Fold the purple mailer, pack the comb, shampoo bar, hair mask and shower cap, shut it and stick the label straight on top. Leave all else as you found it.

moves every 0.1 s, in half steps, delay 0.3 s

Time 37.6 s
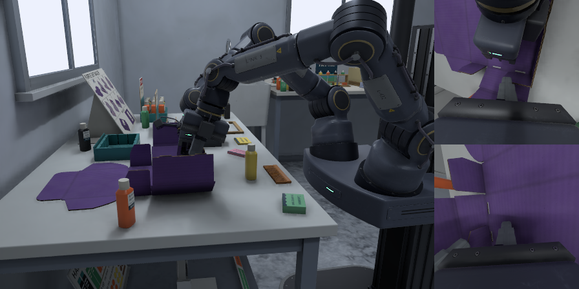C515 R475585467488584448485550585000e532492539 L483569454466594494593534516000e563492413

L406486481499500508500
L400494479499500508500
L400498479498500510500e446554529
L404506480498500510500e445560533
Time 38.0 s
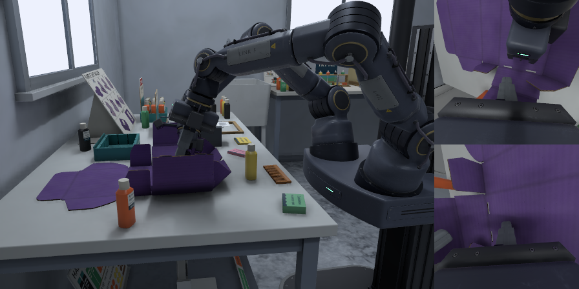C515 R475585467488584448485550585000e532492539 L473562452463593493591537516000e560493415

L413514484499500508500e448558539
L429526487e454556538
L451534491e468548529
L474530495e481534515
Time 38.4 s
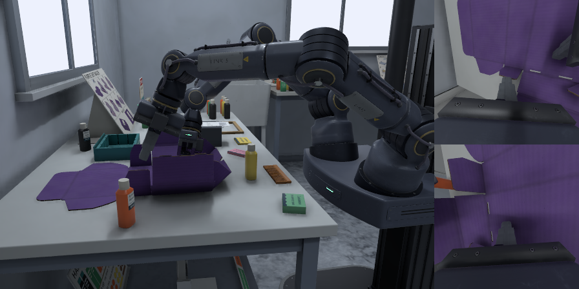C515 R475585467488584448485550585000e533492539 L452562447459591493589542516000e548504421

L490522498
L500510500
L502504500
hold
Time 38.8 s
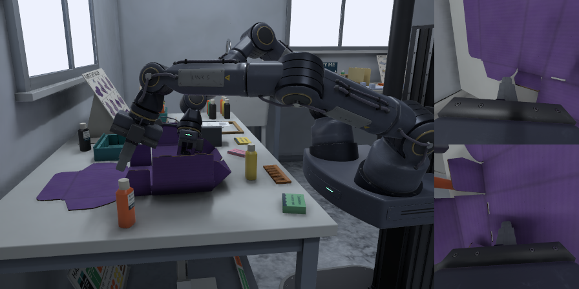C515 R475585467488585448485550585000e533492539 L441569445457590492589543515000e541514428

hold
hold
L508506499
L514508501
L522498502500500498500
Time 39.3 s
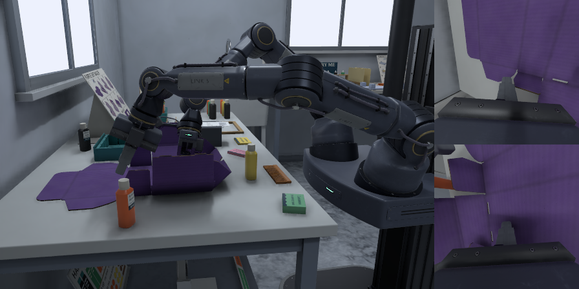C515 R475585467488584448485550585000e533492539 L441570445457590492589544515000e541515427

L528482505501500494500
L533478508501500492500
L535480509501500492500
L537484509501500492500
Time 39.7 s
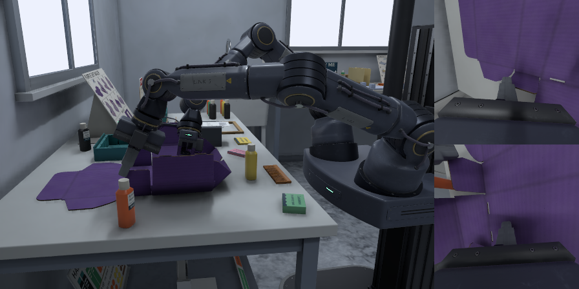C515 R475585467488584448485550585000e533492539 L442571445457590492589544515000e542513425

L539488509501500492500
L541492510501500492500
L543496510501500492500
L543502510501500492500
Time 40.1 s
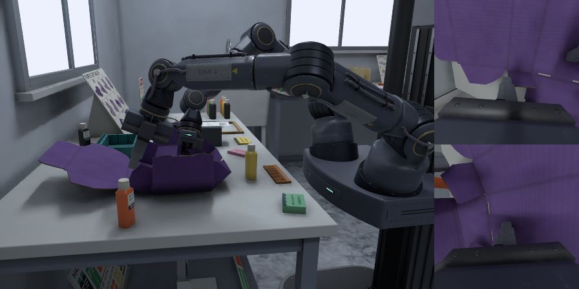C515 R475585467488584448485550585000e533492539 L449566447461592493591539516000e545508423

L543506510502500490500
L541510508502500490500
L539516507501500492500
L537520507501500492500
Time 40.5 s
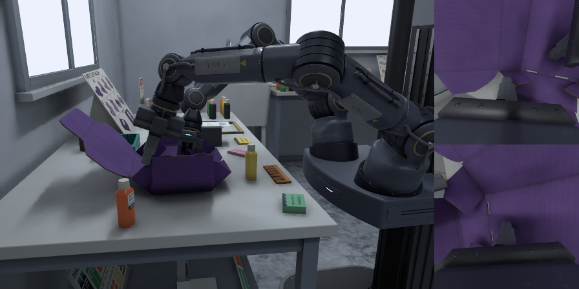C515 R475585467488584448485550585000e533492539 L457565448465593493592536516000e549504421

L535522507502500490500e505504487
L533526508502500490500
R502512502 L531526508501500492500
R501502506 L520520504
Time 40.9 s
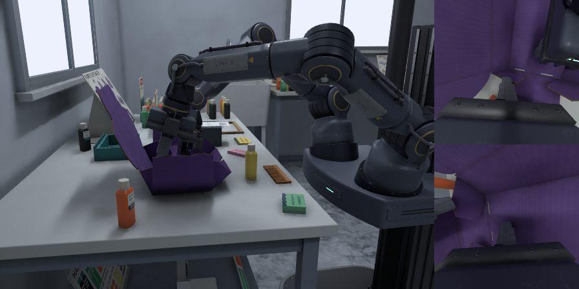C515 R475585467488584448485550585000e533492539 L465567450469595494594531517000e552501418

R500488512
R498462524
R494438533500498500500
R495426536502494502500
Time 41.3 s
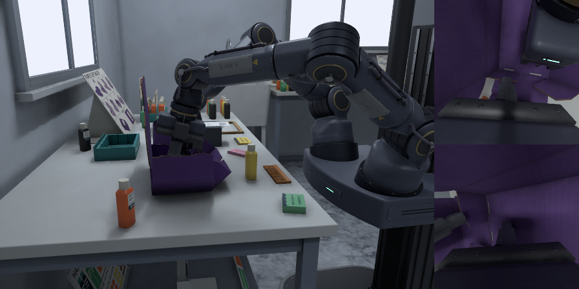C515 R475584467488584448485550585000e533492539 L470570451474596495595527517000e553501416

R499430538507486505500
R506440542516468513500
R509452549523450519500
R513464553530436524500
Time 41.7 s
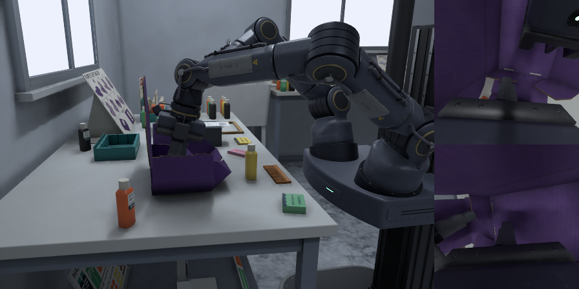C515 R474576472489585448484550585000e536487544 L470570451474596495595526517000e553501416

R514468556533428529500
R516470556535424529500
R516470558535424529500
R516474558534426527500
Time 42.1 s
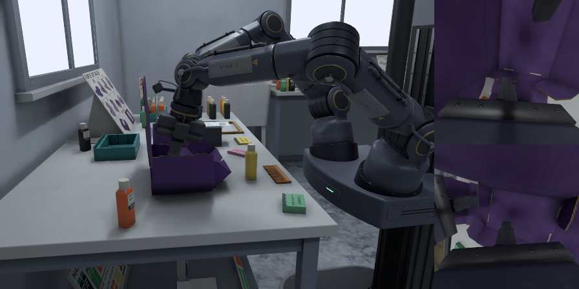C515 R475563483493591459450532580000e541482548 L470570451474596495595526517000e553501416

R518482556532430526500
R522498555530438524500
R531512554528444524500
R537524554523450519500 L500510500
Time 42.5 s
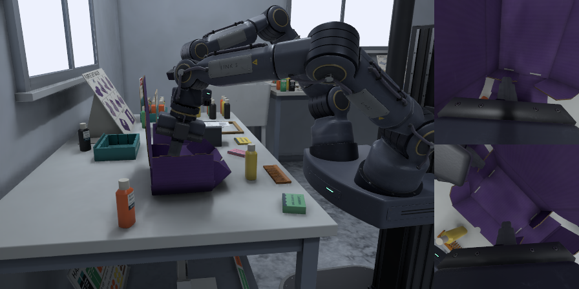C515 R479557495490597478410500544000e546478551 L470570451474596495595526517000e553501416

R538528550519456516500
R528524536514470511500
R520516524511480508500
hold
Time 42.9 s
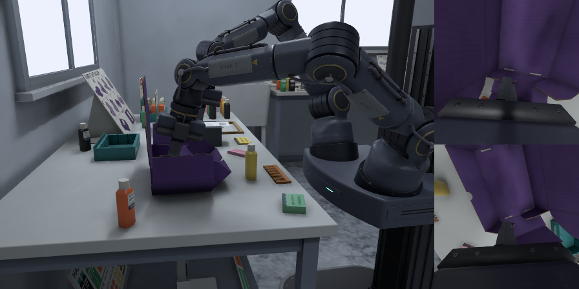C515 R485559506480598491402480501000e554473557 L470570451474596495595526517000e553501416

R503502505
R502500500
hold
hold
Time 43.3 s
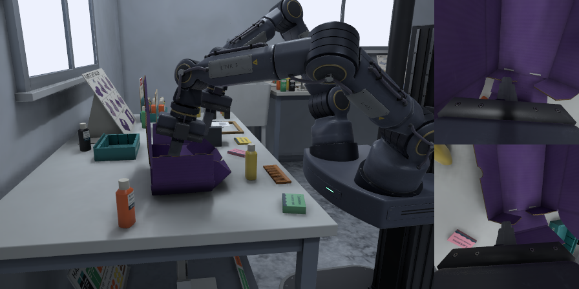C515 R489563512474597495405474483000e558471560 L471570451474596495595526517000e553501416

hold
R500510500
R498520500
R488518498
R477506494
R471502493
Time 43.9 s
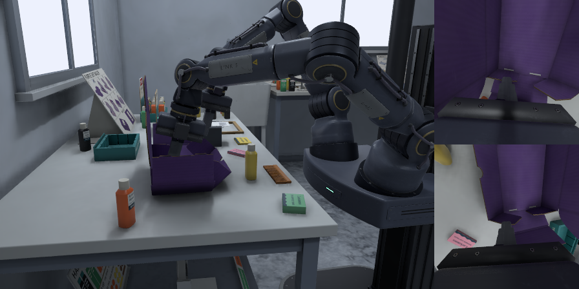C515 R489564512475597495405474483000e557471559 L471570451474596495595526517000e553501416

R469504492
R469508492
R471510493
R473514493
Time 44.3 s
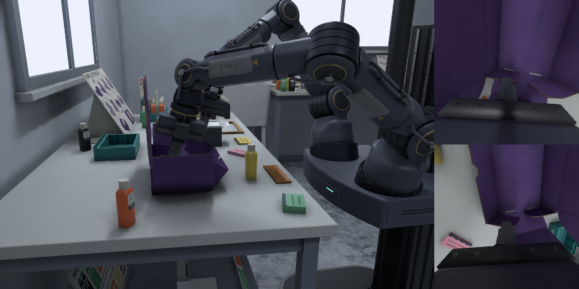C515 R485566511475597496405474483000e554473558 L471570451474596495595526517000e553501416

R473518493 L502508500500500498514
R475520493 L508510499501500492500
R479522494 L514508501503500484528
R489516496 L516506503504500480500
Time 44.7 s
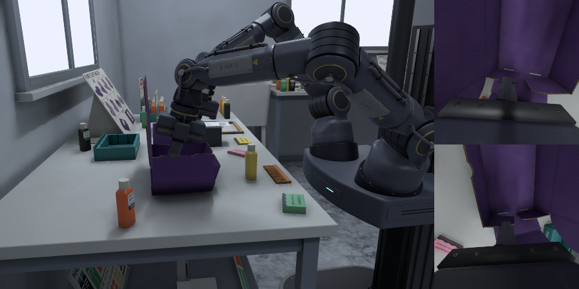C515 R479566510474597496405474483000e549476555 L471570451474596495595526517000e553501416

L518506503504500480540
R504508501 L516506503503500482533
L514506501504500480533
L514508501504500480500
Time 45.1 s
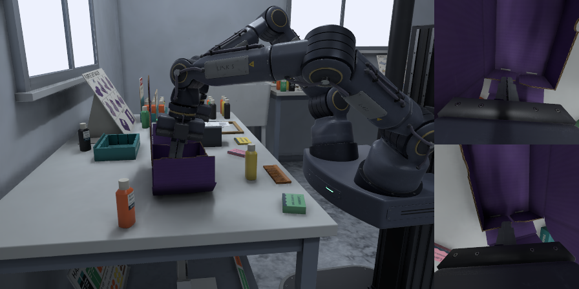C515 R473569509474597495405474483000e545479553 L473570452483598497597517518009e552502417

L516512503503500482512
L514514503
L510516502
L506518499
